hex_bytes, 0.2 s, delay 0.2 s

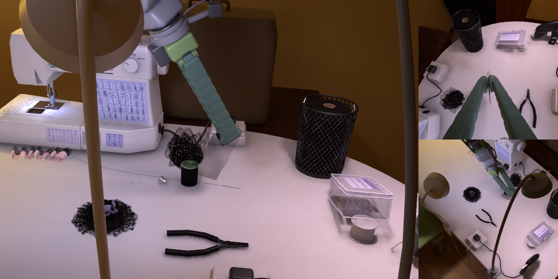R 57 372 867, 49 85 19, 35 0 -93, 1. Camera 524, 3 41 91, 100 -6 0

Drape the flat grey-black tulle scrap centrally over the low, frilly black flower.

6FB7E875D800800800FFC
